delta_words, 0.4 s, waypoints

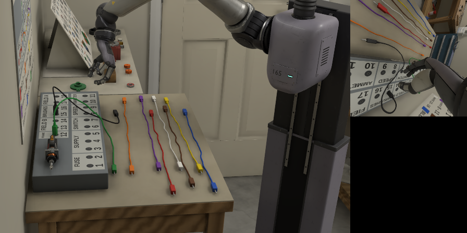R -217 669 1680, -58 80 -17, 67 36 -65, 23, tips 13 21 104, 20 57 105, 6 57 105, -8 34 55. Base. Camera 1700, 2 42 91, 100 -5 0

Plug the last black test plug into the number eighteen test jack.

R right 31 down 6 away 29 tipaway 17 ccw 20 tipright 15 open 1t501500500i500500500m500500500r500499499 B500500500
